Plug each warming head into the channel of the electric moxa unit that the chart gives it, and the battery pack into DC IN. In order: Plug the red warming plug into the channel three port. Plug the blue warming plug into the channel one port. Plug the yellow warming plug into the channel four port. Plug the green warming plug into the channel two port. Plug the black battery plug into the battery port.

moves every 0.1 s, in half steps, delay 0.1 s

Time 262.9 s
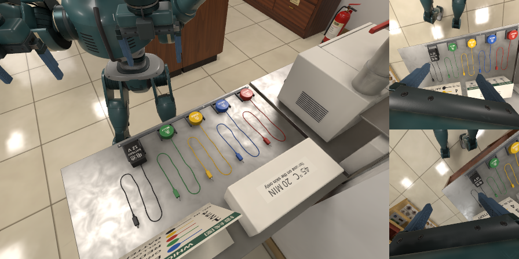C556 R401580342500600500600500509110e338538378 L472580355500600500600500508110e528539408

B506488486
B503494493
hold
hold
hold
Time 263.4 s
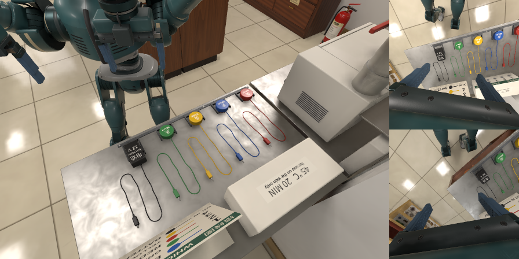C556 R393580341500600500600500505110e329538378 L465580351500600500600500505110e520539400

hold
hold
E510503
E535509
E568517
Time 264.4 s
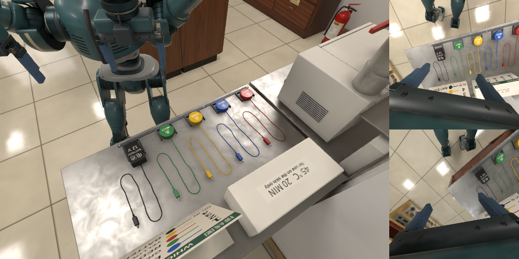C556 R394580340500600500600500505110e329538378 L465580351500600500600500505110e520539400

hold
hold
hold
hold
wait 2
L517510500500498500460
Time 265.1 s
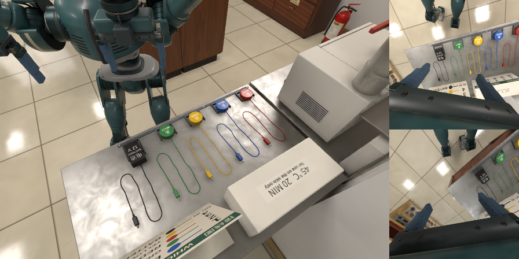C556 R394580340500600500600500505110e329538378 L465580351500600500600500505110e520539400

L535524499499498499460
L557538497497496500460
L572548498496494499460e551540528
L581554498496492499460e554544534
L586556498494490497462e552552535
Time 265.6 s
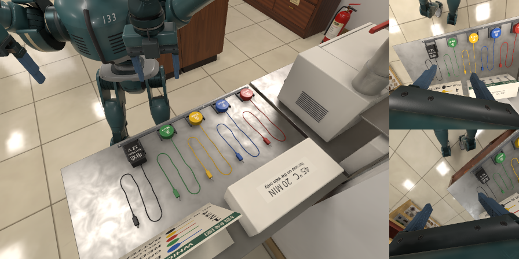C556 R394580340500600500600500505110e329538378 L476587351501600498600499508080e529546404

L586556498494490497500e551556537
L585556497493490499500e548568534
L586556496493488499500e547576532
L588558497493486496500
L586556498493488496500
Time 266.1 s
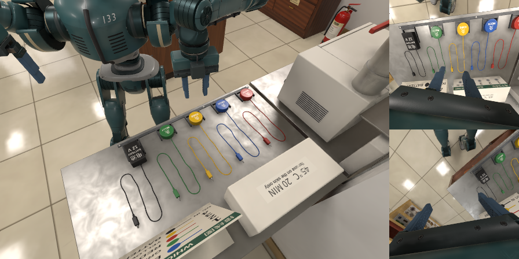C556 R394579340500600500600500505110e329538378 L502604350503600491598499519042e543563413

L586556498492488497500
L585556497492486497500
L588556497493486496500
L585556497493486496500
L585556497492486497500
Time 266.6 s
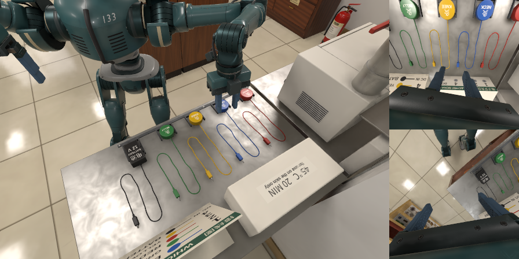C556 R394580340500600500600500505110e329538378 L526620349507599485595498532042e550581425

L585558497492488497500
L583560498493488496500
L581562498493488496500
L579564497492488497500
L579566497493490499500
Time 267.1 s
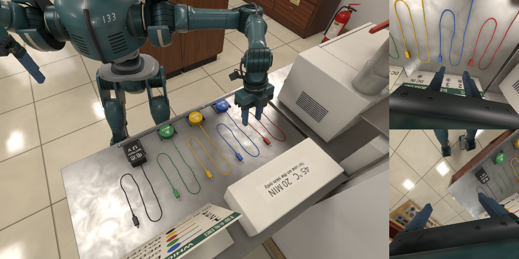C556 R393580340500600500600500505110e329538378 L549637348511597479590499543042e551593434

L575566498494492497500
L569568498494492497500
L558562499494492497500
L541548499
L525530497499498499500
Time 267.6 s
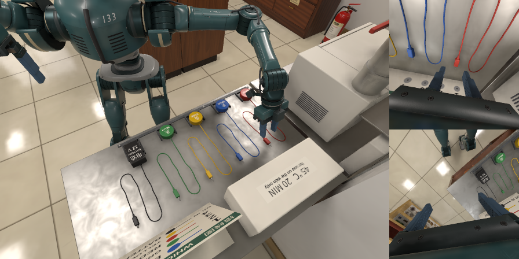C556 R394580340500600500600500505110e329538378 L568654348515596475587500550042e550595436

L513514499
hold
L500500500
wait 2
L496510499499500501488
L494522497
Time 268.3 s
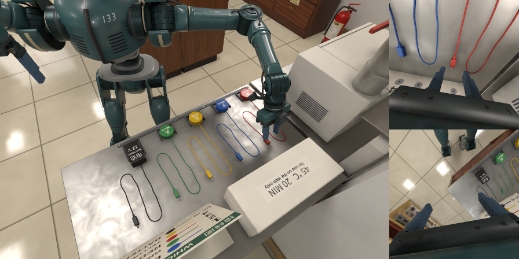C556 R393580340500600500600500505110e329538378 L570657347515596475587499550042e551594435

L496534499
L496538499
L497532500
L499520499
L500510500
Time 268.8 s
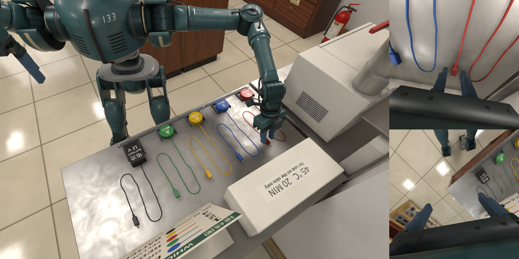C556 R394580340500600500600500505110e329538378 L569665347515596474587500550030e551593433

hold
hold
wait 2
L500500500500500500470
hold
hold
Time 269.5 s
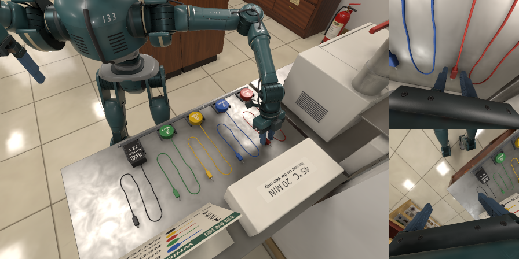C556 R394580340500600500600500505110e329538378 L569667347514596474587500550029e551593433

hold
hold
hold
L499492499
L497476497
